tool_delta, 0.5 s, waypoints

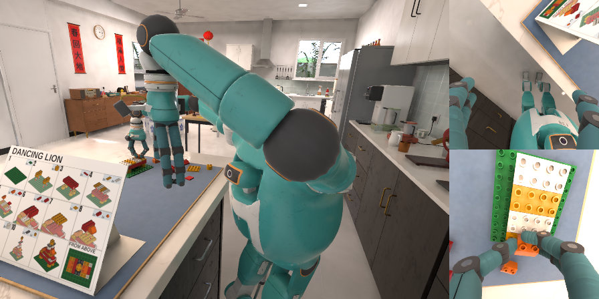R -432 421 1151, -5 100 8, -96 -7 26, 13, tips 0 -16 144, 12 4 142, -12 24 147. L -115 181 444, 0 100 0, -44 0 90, 126, tips 0 75 145, 12 -74 147, -12 -74 147. Base. Camera 502, 1 31 95, 100 -4 0

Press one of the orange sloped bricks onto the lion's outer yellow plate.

R500499517500503500487t500525487i500494496m500469489 L501501500500500500500 B500500500
